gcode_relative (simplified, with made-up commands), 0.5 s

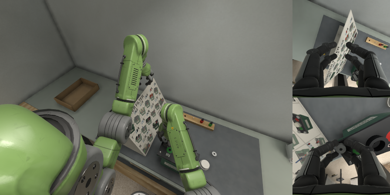R 427 83 960, 0 -1 -100, -44 -90 1, 13, tips 18 -14 147, 18 15 146, -18 15 147, -18 -15 146. L 585 303 1183, 33 6 -94, 34 -94 6, 22, tips 19 19 147, 18 -19 146, -18 -19 147, -18 19 146. Base. Camera 104 38 1649, 60 31 -74, 46 -89 0

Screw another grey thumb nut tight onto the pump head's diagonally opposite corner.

T1 G91 G1 X0.5 Y0.9 Z0.6 A0.2 B0.5 C57.2 S13.0
T2 G91 G1 X0.0 Y0.0 Z0.0 A0.0 B0.0 C0.0 S21.8
